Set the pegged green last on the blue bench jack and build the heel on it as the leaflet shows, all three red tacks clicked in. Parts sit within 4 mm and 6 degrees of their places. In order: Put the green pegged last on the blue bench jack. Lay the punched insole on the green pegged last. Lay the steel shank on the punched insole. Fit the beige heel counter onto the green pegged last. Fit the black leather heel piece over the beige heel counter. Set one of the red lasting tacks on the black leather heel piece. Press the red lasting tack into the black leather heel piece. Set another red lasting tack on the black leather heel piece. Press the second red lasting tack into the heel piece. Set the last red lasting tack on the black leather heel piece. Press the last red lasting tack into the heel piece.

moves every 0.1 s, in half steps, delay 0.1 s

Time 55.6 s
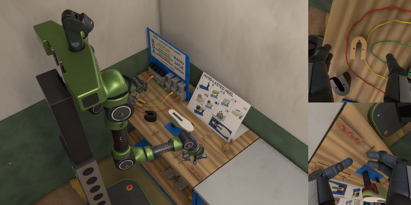C546 R534896515490598518401488506029t500477629i512523631m488523631e442828476 L451900656479596519562498578126t500575646i512426647m488426647e391829572

hold
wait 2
Rt500499501
Rt500494506i500505505m500505505
Rt500479515i500520514m500519514
Rt500462517i500538516m500538516
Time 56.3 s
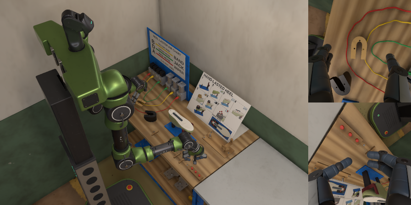C546 R534896515490598518401488506035t500473632i512525634m488525634e442828476 L451900656480596519562498578126t500575646i512426647m488426647e391829572

Rt500456511i500543511m500543511
Ri500529503m500529503
hold
Rt500494498i500507498m500507498
Rt500498499i500505499m500505499
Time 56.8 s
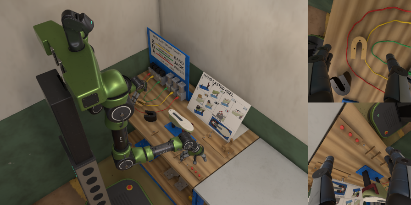C546 R534896515490598518401488506126t500426646i512570647m488570647e442828476 L451900656480596519562498578126t500575646i512426647m488426647e391829572

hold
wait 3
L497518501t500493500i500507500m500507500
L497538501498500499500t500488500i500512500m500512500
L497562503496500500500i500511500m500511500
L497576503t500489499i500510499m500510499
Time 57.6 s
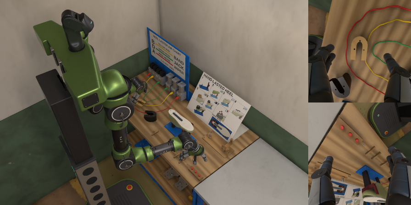C546 R534896515490598518401488506126t500425646i512574646m488574647e442828476 L451903656480596519562498578114t500566646i512435647m488435647e391829573

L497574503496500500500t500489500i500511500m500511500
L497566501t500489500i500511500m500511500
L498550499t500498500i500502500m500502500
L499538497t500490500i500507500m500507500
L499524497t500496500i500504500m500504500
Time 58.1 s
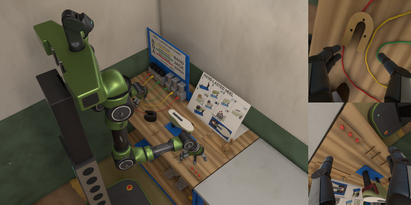C546 R534896515490598518401488506126t500425646i512574646m488574647e442828476 L450916656479596516562500578090t500554646i512447647m488447647e395829576

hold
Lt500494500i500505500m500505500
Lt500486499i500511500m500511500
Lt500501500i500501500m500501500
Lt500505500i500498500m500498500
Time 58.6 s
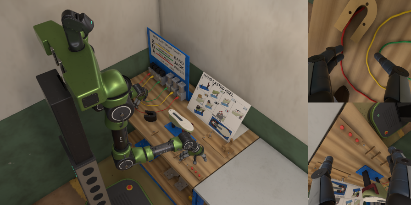C546 R534896515490598518401488506126t500425646i512574646m488574647e442828476 L450918656479596516562500578068t500542645i512457647m488457647e396829577

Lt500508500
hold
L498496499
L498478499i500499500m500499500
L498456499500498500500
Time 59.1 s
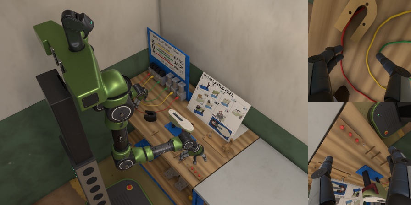C546 R534896515490598518401488506126t500425646i512574646m488574647e442828476 L450918656479596516562500578079t500549645i512453647m488453647e396829577

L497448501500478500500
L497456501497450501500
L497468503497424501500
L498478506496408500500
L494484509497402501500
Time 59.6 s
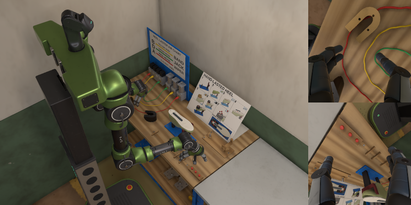C546 R534896515490598518401488506126t500425646i512574646m488574647e442828476 L450911656476597509540501591079t500549645i512452647m488452647e397828578

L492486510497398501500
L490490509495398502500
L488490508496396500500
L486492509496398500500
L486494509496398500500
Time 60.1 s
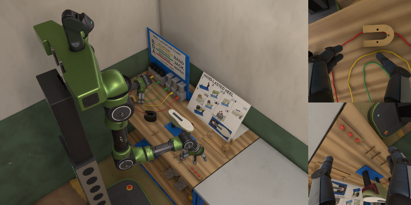C546 R534896515490598518401488506126t500425646i512574646m488574647e442828476 L448909658476597489474504596079t500549645i512452647m488452647e407826588

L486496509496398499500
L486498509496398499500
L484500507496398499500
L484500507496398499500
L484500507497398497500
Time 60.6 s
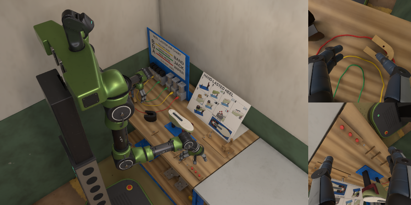C546 R534896515490598518401488506126t500425646i512574646m488574647e442828476 L446909659491596475419507558079t500549645i512452647m488452647e414822600

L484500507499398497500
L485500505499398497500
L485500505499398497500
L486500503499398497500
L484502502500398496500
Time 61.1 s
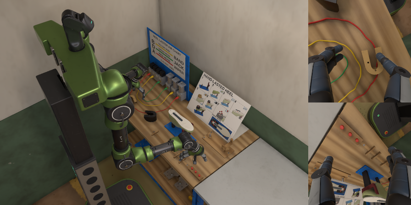C546 R534896515490598518401488506126t500425646i512574646m488574647e442828476 L444909660511596475401510493079t500549645i512452647m488452647e414819608

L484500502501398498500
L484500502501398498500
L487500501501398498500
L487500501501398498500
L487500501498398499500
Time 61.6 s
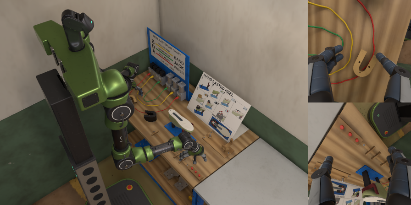C546 R534896515490598518401488506126t500425646i512574646m488574647e442828476 L442909661526596489428511431079t500549645i512452647m488452647e408821607

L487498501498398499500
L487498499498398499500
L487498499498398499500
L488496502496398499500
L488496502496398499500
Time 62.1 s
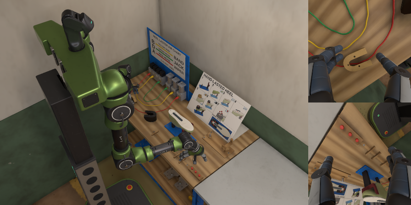C546 R534896515490598518401488506126t500425646i512574646m488574647e442828476 L440910662527596507488511401079t500549645i512452647m488452647e401824600

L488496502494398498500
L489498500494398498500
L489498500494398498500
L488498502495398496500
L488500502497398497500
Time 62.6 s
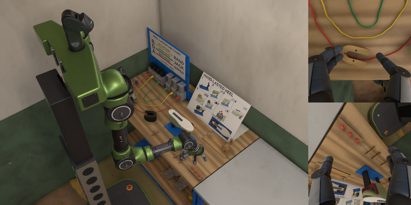C546 R534896515490598518401488506126t500425646i512574646m488574647e442828476 L438909664518596520553508416079t500549645i512452647m488452647e396827589

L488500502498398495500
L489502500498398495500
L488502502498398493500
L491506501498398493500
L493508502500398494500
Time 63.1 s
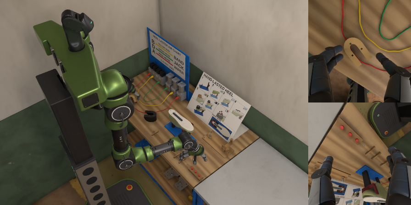C546 R534896515490598518401488506126t500425646i512574646m488574647e442828476 L436910665504597526595504469079t500549645i512452647m488452647e393829578

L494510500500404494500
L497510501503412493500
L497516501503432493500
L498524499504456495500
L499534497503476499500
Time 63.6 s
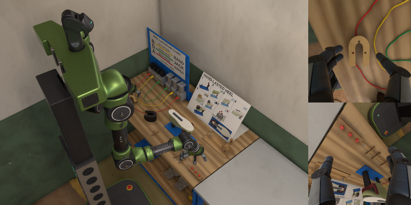C546 R534896515490598518401488506126t500425646i512574646m488574647e442828476 L435912665493597525596500527079t500549645i512452647m488452647e391829572

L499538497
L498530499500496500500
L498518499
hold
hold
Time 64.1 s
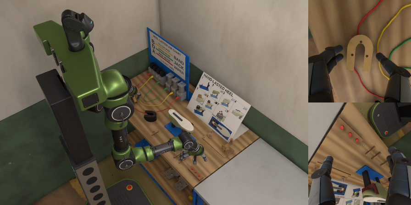C546 R534896515490598518401488506126t500425646i512574646m488574647e443828476 L434918665491597525594500534079t500549645i512452647m488452647e392829573

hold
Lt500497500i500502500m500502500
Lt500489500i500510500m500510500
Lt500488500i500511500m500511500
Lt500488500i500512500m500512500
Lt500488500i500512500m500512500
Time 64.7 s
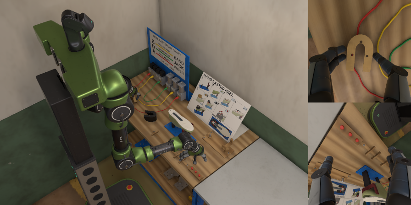C546 R534896515490598518401488506126t500425646i512574646m488574647e442828476 L434918665491597525594500534062t500539646i512461647m488461647e392829573

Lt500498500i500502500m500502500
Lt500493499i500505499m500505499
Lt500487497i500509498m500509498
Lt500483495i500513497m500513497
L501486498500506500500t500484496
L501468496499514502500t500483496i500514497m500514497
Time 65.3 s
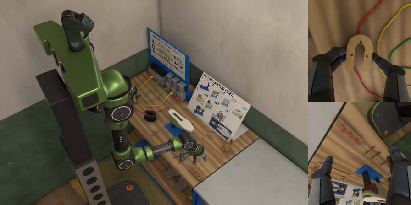C546 R534896515490598518401488506126t500425646i512574646m488574647e442828476 L434918665491597525594500533050t500533645i512466647m488466647e392829573

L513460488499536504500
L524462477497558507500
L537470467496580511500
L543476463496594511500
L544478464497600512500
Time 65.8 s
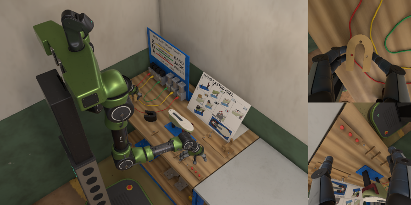C546 R534896515490598518401488506126t500425646i512574646m488574647e442828476 L438912662495597525600505502050t500533645i512466647m488466647e391829572

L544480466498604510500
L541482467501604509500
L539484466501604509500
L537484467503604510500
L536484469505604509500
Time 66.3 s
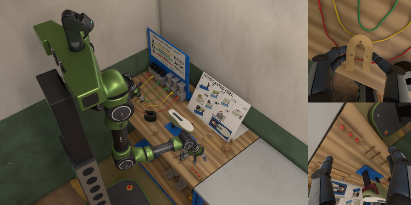C546 R534896515490598518401488506126t500425646i512574646m488574647e442828476 L447909655506596526578512439050t500533645i512466647m488466647e393829577

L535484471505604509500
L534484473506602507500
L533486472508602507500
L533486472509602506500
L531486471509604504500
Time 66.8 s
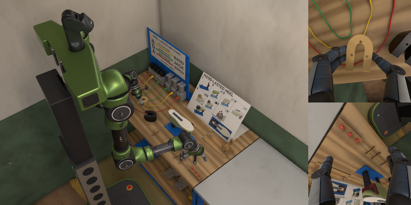C546 R534896515490598518401488506126t500425646i512574646m488574647e442828476 L454906650517596523520519404050t500533645i512466647m488466647e397828582

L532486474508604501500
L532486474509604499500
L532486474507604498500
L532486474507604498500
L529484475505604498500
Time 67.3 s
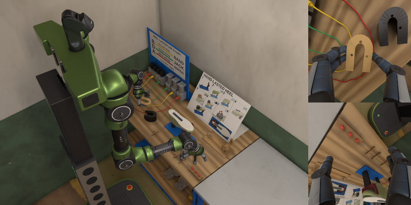C546 R534896515490598518401488506126t500425646i512574646m488574647e442828476 L461904645530595512454525415050t500533645i512466647m488466647e401827586

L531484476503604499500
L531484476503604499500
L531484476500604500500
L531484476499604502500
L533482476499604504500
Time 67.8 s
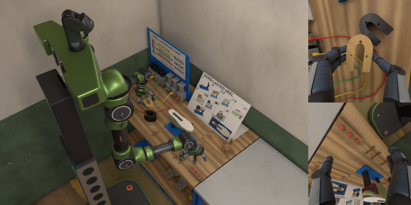C546 R534896515490598518401488506126t500425646i512574646m488574647e442828476 L467901640532594491410527465050t500533645i512466647m488466647e406826589

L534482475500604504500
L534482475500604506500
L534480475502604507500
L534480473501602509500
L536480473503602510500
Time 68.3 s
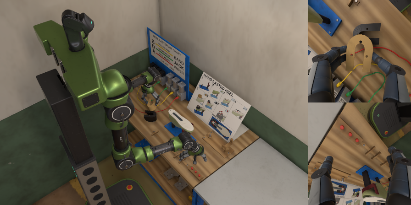C546 R534896515490598518401488506126t500425646i512574646m488574647e442828476 L474898635516595474408524531050t500533645i512466647m488466647e414824591

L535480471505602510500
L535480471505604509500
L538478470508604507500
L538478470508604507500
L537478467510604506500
